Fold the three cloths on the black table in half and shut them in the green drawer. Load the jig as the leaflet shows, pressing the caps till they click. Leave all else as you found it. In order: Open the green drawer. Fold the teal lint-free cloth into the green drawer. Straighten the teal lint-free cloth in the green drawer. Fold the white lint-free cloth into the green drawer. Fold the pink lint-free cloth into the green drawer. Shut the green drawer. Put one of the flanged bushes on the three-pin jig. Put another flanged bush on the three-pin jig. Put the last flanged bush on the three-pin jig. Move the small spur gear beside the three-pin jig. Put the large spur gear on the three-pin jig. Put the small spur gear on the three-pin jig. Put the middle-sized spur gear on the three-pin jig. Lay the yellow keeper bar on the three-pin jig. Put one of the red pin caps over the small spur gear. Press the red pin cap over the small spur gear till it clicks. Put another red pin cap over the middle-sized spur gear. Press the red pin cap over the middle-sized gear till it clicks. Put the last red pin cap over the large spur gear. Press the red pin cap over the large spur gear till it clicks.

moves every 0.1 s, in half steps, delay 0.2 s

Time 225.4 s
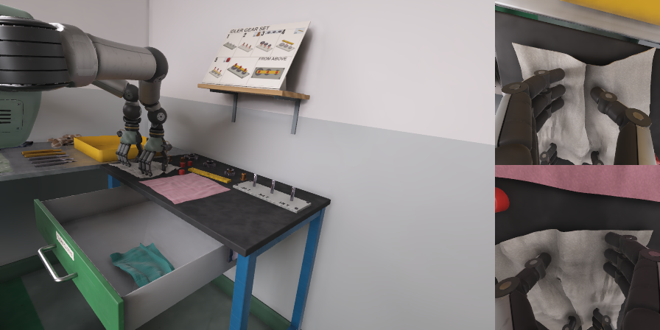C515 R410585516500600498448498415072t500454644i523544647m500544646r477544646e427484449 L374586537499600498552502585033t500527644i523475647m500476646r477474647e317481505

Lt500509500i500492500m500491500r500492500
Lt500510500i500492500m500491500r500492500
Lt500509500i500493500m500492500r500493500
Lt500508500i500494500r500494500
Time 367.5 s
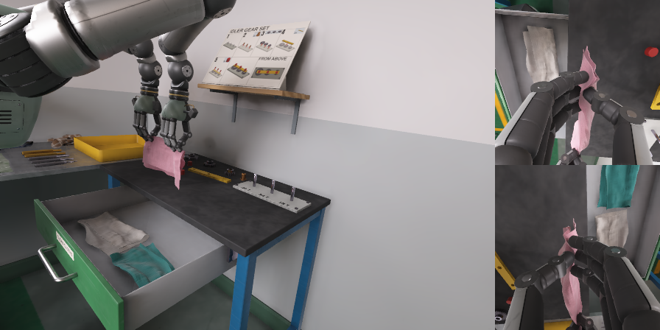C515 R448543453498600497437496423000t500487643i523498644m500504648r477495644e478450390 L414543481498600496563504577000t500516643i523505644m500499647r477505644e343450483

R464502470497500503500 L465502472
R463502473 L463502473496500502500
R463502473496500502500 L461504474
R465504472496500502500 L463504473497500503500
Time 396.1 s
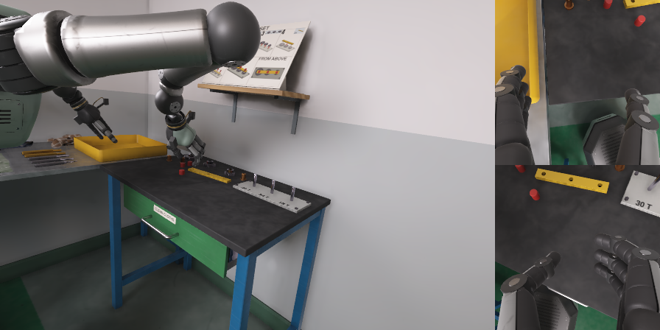C515 R456554465513580559597500478045t500468645i523531646m500531647r477530647e492475368 L359554518547578541567500425126t500576645i523426647m500426646r477426647e254476490

B511496494
B522493488
B533489481
B542485476
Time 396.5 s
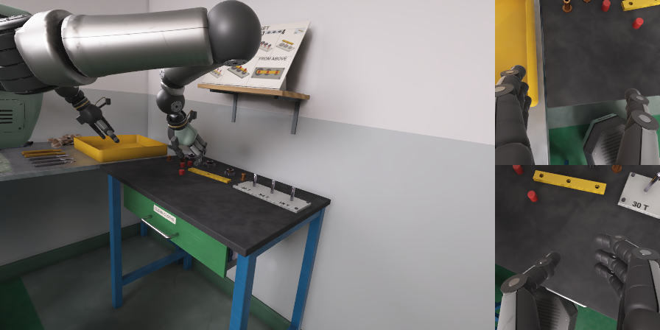C515 R459553466515580559597500476045t500468645i523531646m500531647r477530647e493475368 L363554519547578541566500425126t500576645i523426647m500426646r477426647e256476492

B548482472
B551481471
B551481470
B550482471
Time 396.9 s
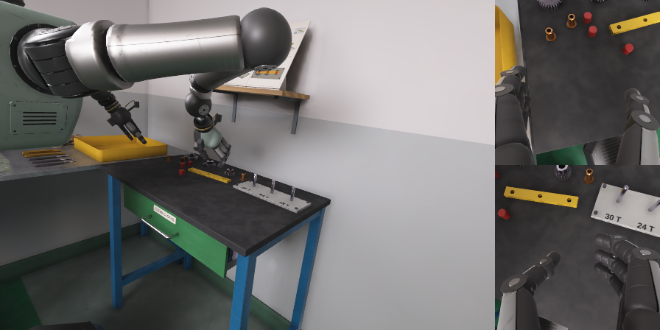C515 R481554471519580557595500469045t500468645i523531646m500531647r477530647e506475370 L390555532550578537560500420126t500576645i523426647m500426646r477426647e279476511

B545484473
L498498497 B538487478
B529490483
B519493489
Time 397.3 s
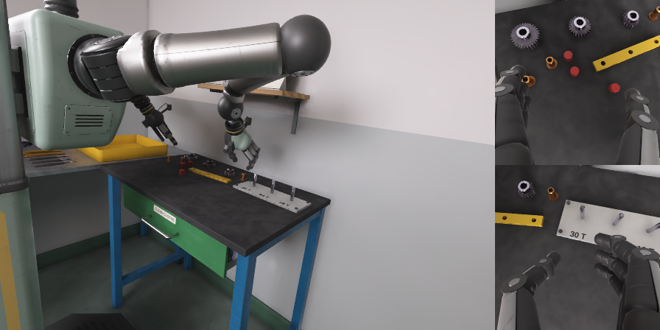C515 R506555474523580555592500461045t500468645i523531646m500531647r477530647e522475371 L420555542553578533553500415126t500576645i523426647m500426646r477426647e308476531

hold
hold
hold
hold
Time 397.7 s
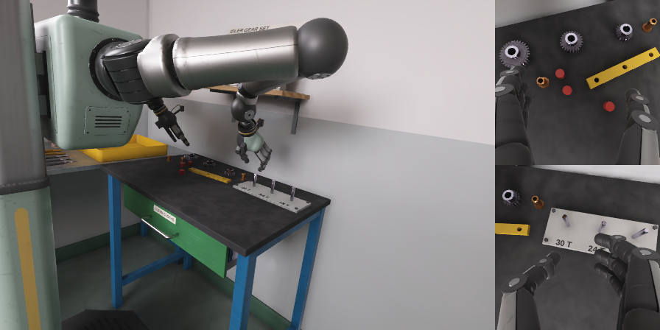C515 R514554474525580555591500459045t500468645i523531646m500531647r477530647e529475371 L430554545554578531550500414126t500576645i523426647m500426646r477426647e320476539

hold
hold
hold
hold
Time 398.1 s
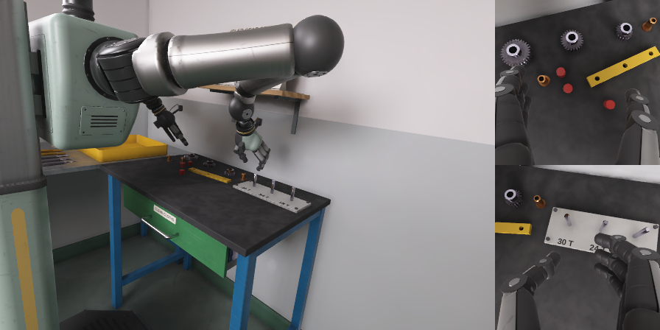C515 R513554474525580555591500459045t500468645i523531646m500531647r477530647e529475371 L429554545554578531550500414126t500576645i523426647m500426646r477426647e320476539

hold
hold
E499498
E494482
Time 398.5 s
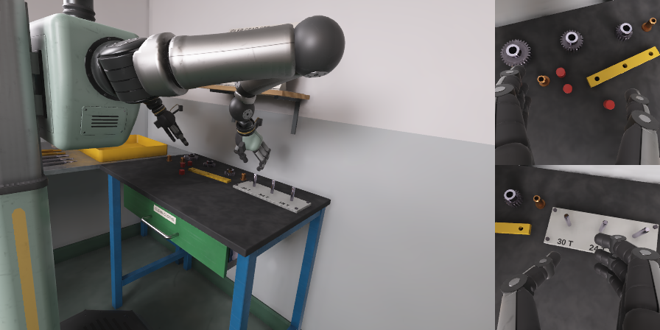C515 R513554474525580555591500459045t500468645i523531646m500531647r477530647e529475371 L429554544554578531550500414126t500576645i523426647m500426646r477426647e320476539

E486455
E479431
E478425
E483443
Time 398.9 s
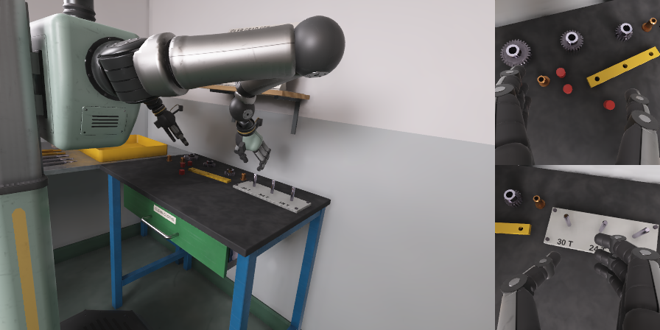C515 R513554474525580555591500459045t500468645i523531646m500531647r477530647e529475371 L429554545554578531550500414126t500576645i523426647m500426646r477426647e320476539

hold
hold
hold
hold
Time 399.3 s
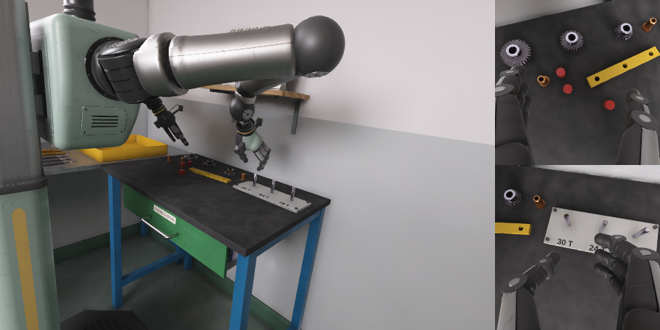C515 R513554474525580555591500459045t500468645i523531646m500531647r477530647e529475371 L429554545554578531550500414126t500576645i523426647m500426646r477426647e320476539

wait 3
Rt500496501i500506502m500504501r500506501
Rt500484504i500526503m500515503r500524503
Rt500471504i500545498m500531503r500546498
Rt500461499i500556487m500537499r500557487
Rt500470498i500548481m500530497r500549481
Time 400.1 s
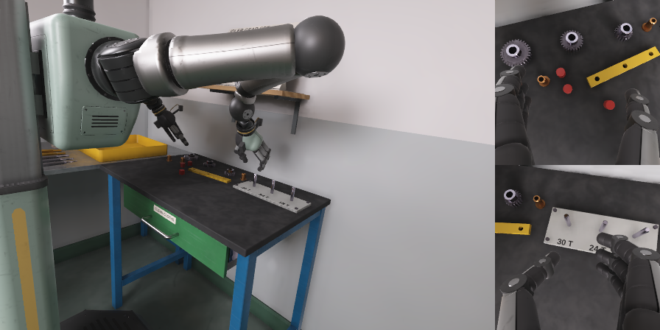C515 R513554474525580555591500459053t500465646i523538648m500535648r477537648e529475371 L429554545554578531550500414126t500576645i523426647m500426646r477426647e320476539

Rt500481496i500524488
Rt500489497i500512492r500515489
Rt500495498i500507494
hold
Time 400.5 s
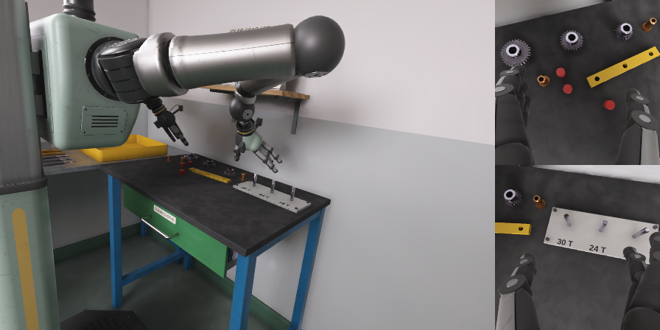C515 R513554474525580555591500459122t500431647i523593637m500570648r477593637e529475371 L429554545554578531550500414126t500576645i523426647m500426646r477426647e320476539

Rr500503497 Li500498499r500497499
Li500489495r500489495
Li500484492r500480489
Li500477486
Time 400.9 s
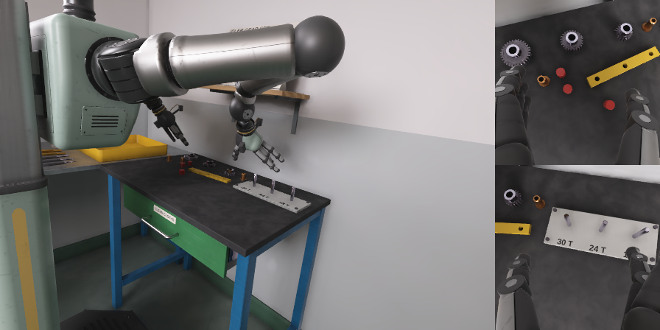C515 R513554474525580555591500459126t500425645i523602629m500574647r477600631e529475371 L429554545554578531550500414126t500576645i523426647m500426646r477426647e320476539

Li500483488r500487491
Li500487490r500488491
hold
hold
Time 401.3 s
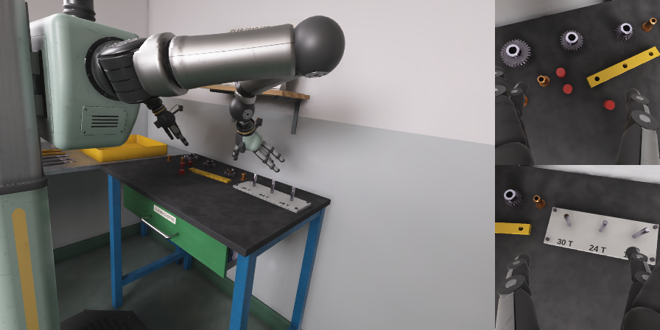C515 R513554474525580555591500459126t500425645i523602629m500574647r477600631e529475371 L429554545554578531550500414126t500576645i523404635m500426646r477407637e320476539

R497502506m500499500r500502498 L496502501t500499500i500499499m500501500r500497497
R497506514t500504500m500496500 L491504505500498500500t500496500m500504500
R496508525500498500500t500507500m500493500 L487508512t500492500m500508500r500499499
R493512534500496500500t500510500m500490500 L484512518500496500500t500490500m500510500
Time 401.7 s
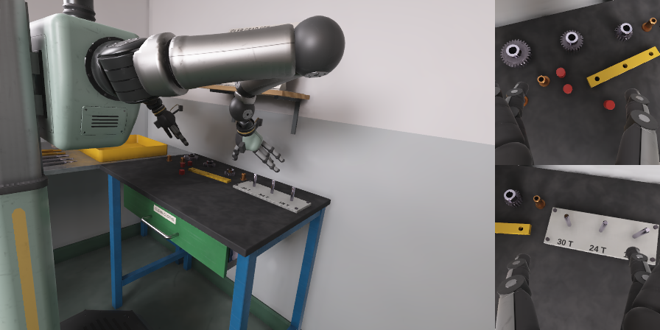C515 R513554475525580555591500459126t500425645i523602629m500574647r477600631e529474372 L429555545554578531550500414126t500576645i523398629m500426647r477399630e320476539

R491516541t500510499m500490499r500503497 L479516522500496500500t500489500m500511500
R491518543500498500500t500509499m500490499 L476518522500496500500t500491500m500510500
R492516545500496500500t500508499m500490499 L476518522499494501500t500492500m500511500
R492516545t500506500m500490500 L478516520499494501500t500494500m500511500
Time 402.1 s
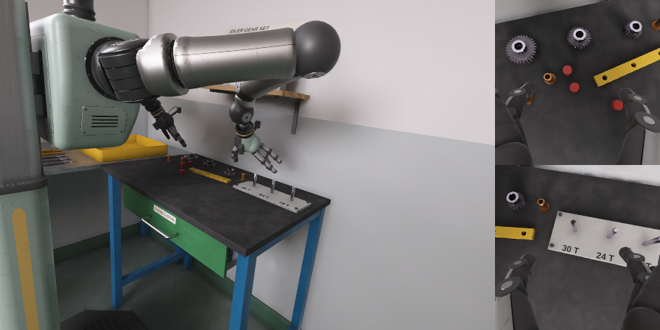C515 R512558482524580555592500460111t500434646i523602629m500563647r477599632e530474381 L425557549553578533552500415111t500566645i523398629m500437647r477397629e316479538

R494518544501496499500t500506500m500489500 L479516522500496500500t500494500m500511500
R492518545t500507500m500489500 L479518522500496500500t500494500m500511500
R492518545500496500500t500508500m500488500 L478518520500494500500t500493499m500511500
R492516545t500509500m500488500e493504549 L478516520t500492499m500512500
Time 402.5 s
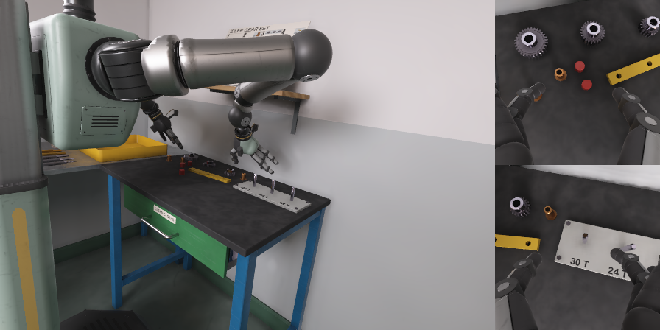C515 R510562493523580556593500463092t500442645i523602629m500551647r477599632e530475392 L420562554551579534556500417090t500558646i523398629m500450647r477397629e312483536

R494518544501496501500t500509500m500488500e492504548 L479516522500496500500t500491500m500512500
R494518544t500509500m500488500e492510545 L479516522500494500500t500491500m500512500
R494518544501498499500t500509500m500495500 L478518520501494501500t500491500m500505500e489514494
R492518545501496499500t500509500m500495500 L478516520500496500500t500491500m500505500e489516497
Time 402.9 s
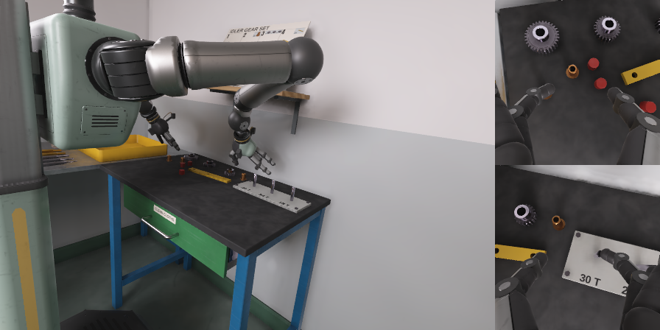C515 R509566503521580556594500465069t500450645i523602629m500537647r477599632e528476403 L416566559550579535559499419069t500550645i523398629m500463647r477397629e308486534

R492516545500496500500t500509500 L479516522499496501500t500491500e492514497
R494516544t500510500 L479516522500494500500t500490500e493508495
R494516541500498500500t500501500 L481516518t500499500m500502500
R496514534500496500500t500507499i500498502m500487497r500502498 L484512518500496500500t500493499i500502502m500513497r500502502
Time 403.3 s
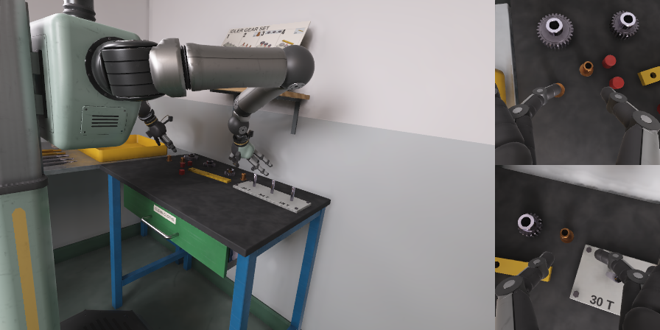C515 R508570513520580557595500467053t500460645i523602629m500530647r477599632e526479413 L411570564548580537562500421053t500540645i523398629m500470647r477397629e305489532

R496508525t500502500i500501500m500499500r500504497 L485510511t500498500i500500499m500500499r500499500
R496506517t500505500 L491504505501498501500t500495500m500498500
Rt500504500m500506501 L494500503t500496500r500499499
R500500500t500503500 Li500496497r500501500
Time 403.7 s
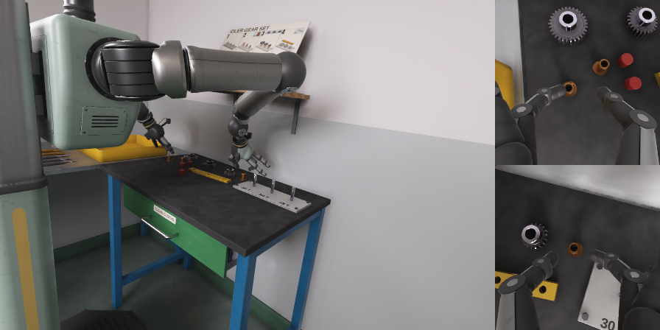C515 R506574522518580557595500469040t500466645i523602630m500523645r477599633e524481420 L407574568547580538564499423039t500535645i523398630m500477645r477399630e303490531

Li500496496r500498498
Lm500499500r500496496
Li500499499r500497498
Lr500497498
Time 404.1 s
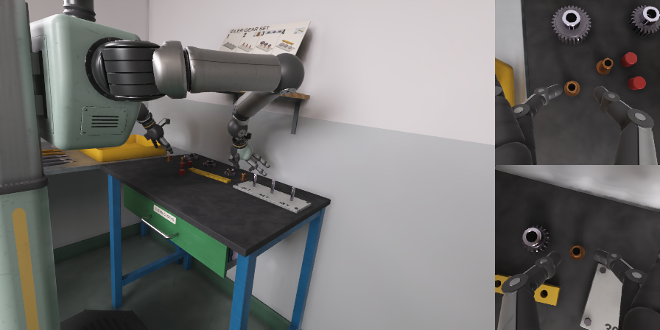C515 R506574523519580557595500469042t500469645i523603629m500529646r477603629e523482421 L406574569546580539564500424042t500531645i523398630m500472646r477402633e303490531

R502498496 L503498497r500497497
R503498494 Lr500498499
Lr500497497
L500496497r500498498
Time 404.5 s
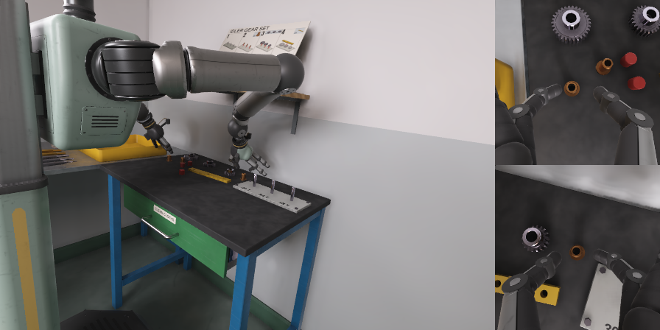C515 R506574523519580557595500469042t500469645i523603629m500529646r477603629e523482421 L406574569546580539564500424042t500531645i523397629m500471646r477399631e303490531

hold
hold
R500498500 L500498497500496500500
L501498499500492500500
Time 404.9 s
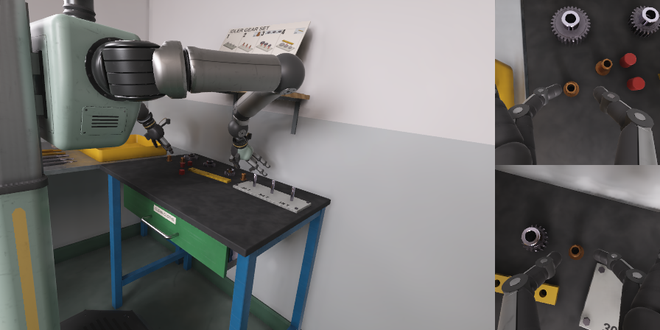C515 R507574523519580557595500469042t500469645i523603629m500529646r477603629e523482421 L406574569546580539564500424042t500531645i523397629m500471646r477398630e303490531

R500502503 L501498499500486500500r500499499
R500504506503500500500 L503498497500482500500
R501504507 L503498497500478500500
R503504506 L503498497500476500500
